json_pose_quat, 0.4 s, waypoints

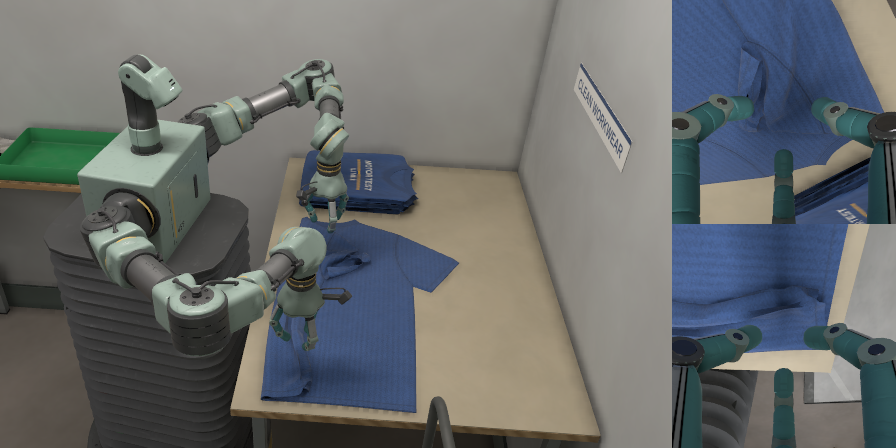R 424 -184 929, 0 0 -100, -31 -95 0, 40, tips 0 -29 146, 23 14 145, -24 14 145. L 386 219 949, 0 0 -100, -100 6 0, 55, tips 0 34 147, 31 -18 147, -31 -18 147. Base. Camera 680 -1142 1936, -16 80 -58, 97 22 4
{"right": {"position": [0.424, -0.184, 0.929], "rotation": [0.002, 0.988, -0.157, -0.001], "gripper": 0.040, "thumb": [0.000, -0.029, 0.146], "index": [0.023, 0.014, 0.145], "middle": [-0.024, 0.014, 0.145]}, "left": {"position": [0.386, 0.219, 0.949], "rotation": [0.003, -0.685, 0.728, 0.000], "gripper": 0.055, "thumb": [0.000, 0.034, 0.147], "index": [0.031, -0.018, 0.147], "middle": [-0.031, -0.018, 0.147]}, "base": [0.000, 0.000, 0.000]}

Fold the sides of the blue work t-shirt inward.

{"right": {"position": [0.435, -0.191, 0.924], "rotation": [0.003, 0.998, -0.055, -0.002], "gripper": 0.043, "thumb": [0.000, -0.030, 0.146], "index": [0.025, 0.015, 0.147], "middle": [-0.025, 0.015, 0.147]}, "left": {"position": [0.420, 0.232, 0.943], "rotation": [0.001, -0.605, 0.796, 0.000], "gripper": 0.045, "thumb": [0.000, 0.031, 0.147], "index": [0.027, -0.016, 0.147], "middle": [-0.028, -0.016, 0.147]}}
